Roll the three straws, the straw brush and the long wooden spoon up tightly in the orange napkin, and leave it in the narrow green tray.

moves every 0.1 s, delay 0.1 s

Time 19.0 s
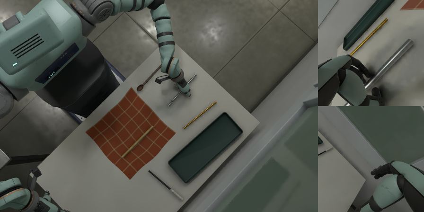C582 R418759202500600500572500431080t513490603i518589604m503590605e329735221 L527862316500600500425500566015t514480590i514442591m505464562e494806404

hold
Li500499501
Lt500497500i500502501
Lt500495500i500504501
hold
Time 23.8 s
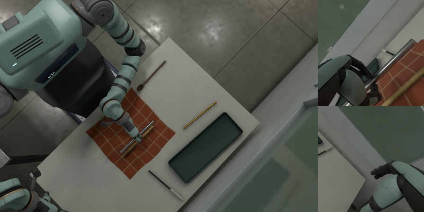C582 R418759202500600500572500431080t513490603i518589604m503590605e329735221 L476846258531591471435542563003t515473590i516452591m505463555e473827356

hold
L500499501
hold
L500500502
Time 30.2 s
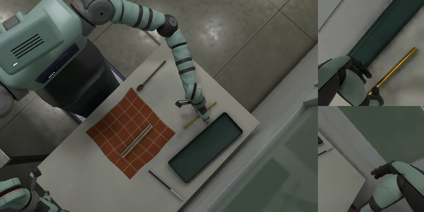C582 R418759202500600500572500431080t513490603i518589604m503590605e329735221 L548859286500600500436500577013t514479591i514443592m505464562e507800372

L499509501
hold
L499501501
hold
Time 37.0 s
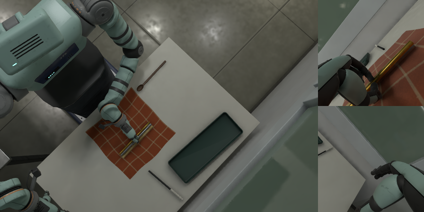C582 R418759202500600500572500431080t513490603i518589604m503590605e329735221 L473859258531590471434543562000t516471591i516454592m505462554e471827356

L500499501
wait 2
Ri499500500m500494500
Ri497500500m500472495
Ri496500500m501453477
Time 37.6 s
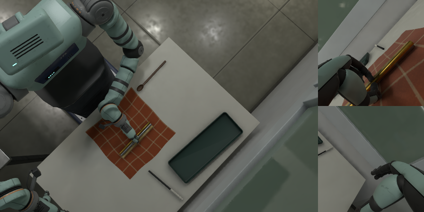C582 R418759202500600500572500431080t513490603i517589604m503586605e329735221 L473859258531591471434543562000t516471591i516454592m505462554e471827356

Ri496500500m502457463
Rm503476466
Rm501492481
hold
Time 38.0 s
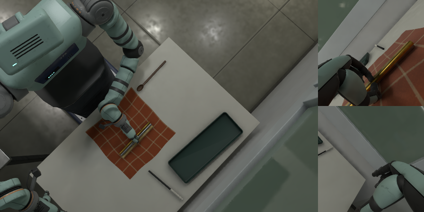C582 R418759202500600500572500431060t513490603i513588604m505537567e329735221 L473859258531591471434543562000t516471591i516454592m505462554e471827356

Rm500499495
R501499502500499500500t500502501i500497501 Lt500497499
R509505503499495500500t500508501i500492499 Lt500499500i500501500
R519511504497490500500t500510498i500488493 Lt500501500i500499500
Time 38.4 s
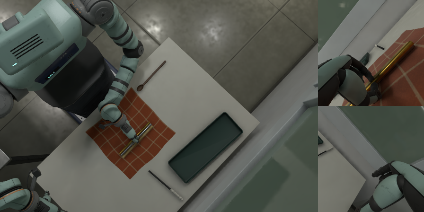C582 R419761202500600500574500433056t513491604i513584605m505536562e330736220 L473859259531590471434543562001t515471591i516454592m505462554e471827356

R530518505495483500500t500512494i500488489 Lt500501500
R538524507495478499500i500490488 Lt500502500i500498500
R541527508494476499500i501490492 Lt500504500i499494500m500500502
R539526507494477499500t497498492i501490496 Lt500502500m500501504
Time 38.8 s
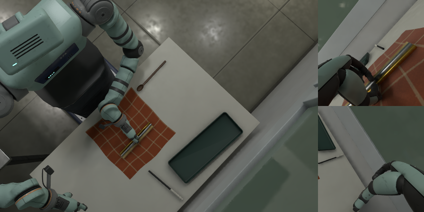C582 R432770204501600494589496454031t516509604i513569594m505536562e337742216 L473859258531591471434542562003t515473591i516452592m505462554e471827356

R524515505496486499500i501491499 L499498501m500501506e516491491
R508504503t499499488i500495500 Lt499500500m500500505e531480483
Rt499506492i500495500 Lm500500504e534475478
R499498502500500500500t500510495 Le531472476
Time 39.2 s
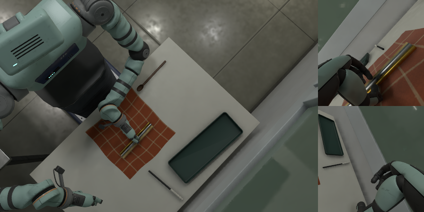C582 R441776205503599489595494470028t513507594i514560591m505536562e345749212 L473859258531590471434543562006t515474591i515447592m505463560e478823353

Rt500510497 Le527470474
R510505503499494500500t501505499 L501492501m500500501e520474479
R528517505496484500500 L500481501e512485490
R540525507494478500500t501502500 L501473502e509493499
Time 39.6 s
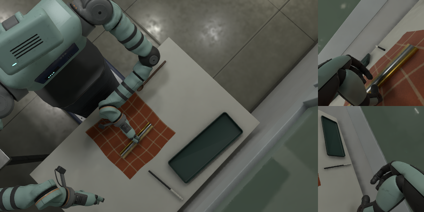C582 R445778206504599488597493478016t514517591i514557591m505536562e347750211 L473857259531590471434543561006t515474591i515447592m505463562e489812343

R543528507494476499500t500504500 L504470504e509495503
R542528508494475499500 L508466510502500501500e513492508
R542528508493475499500t500502499i501497499m500500499 L514460516503500503500e519488514
R542528508493475499500t500501500i500500501m500501500 L519456521504500504500e522485518
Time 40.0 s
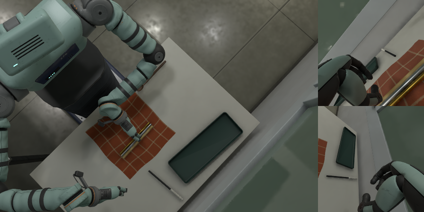C582 R464791208510598482599493515013t514521591i514557591m505536562e363763210 L476843261529592473433540563006t514474591i515447592m505463562e494808345

R542528507493475499500t500501500i500499500 L521455523505501505500e522483519
R542527507494475499500i499501500m500500501 L522455523505501505500e521481519
R542528507494476499500i500501500 L522455523505500504500e519480517
R541527506493477499500 L522454523505500504500e519478516
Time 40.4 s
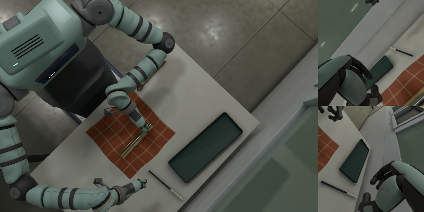C582 R483804210518596479586495551011t514522591i514556591m505537562e382773214 L485824271522595479431531566006t514474591i515447592m505463562e504801354

R537524506493478499500 L522454523505500505500e519474516
R529519506495482499500 L521454523505500505500e519470516
R519511504497488499500 L521454522505500505500e518465516
R509505502498494500500 L521454522505501505500
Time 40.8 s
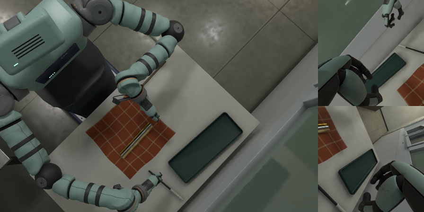C582 R498814213525594479567499575012t514522591i515557592m505537563e402777224 L494804282515598486430521568006t514474591i515447592m505463562e512790361

R502501501498498500500 L521454522505501505500
L520454522505500505500
L521454522505500505500
L520456522505500504500e504466519
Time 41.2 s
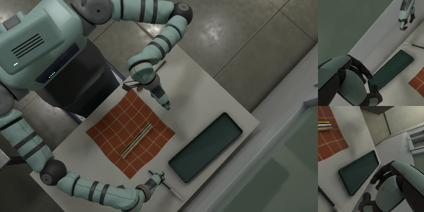C582 R500816213526594478564501577012t514522591i515557592m505537563e407776227 L504785292507599493430510570006t514474591i515447592m505463562e519772371

R499498501 L518459520505501504500e502473516
L514467516504501504500e500479511
L509477511
L505487506501500501500
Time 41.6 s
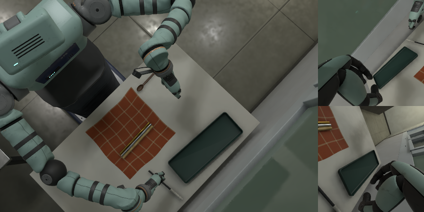C582 R500815213526594478564501577012t514522591i515557592m505537563e407776227 L511768300501600499430502571006t514474591i515447592m505463562e519757380

L501495502
hold
hold
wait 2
R497497501 L497498500
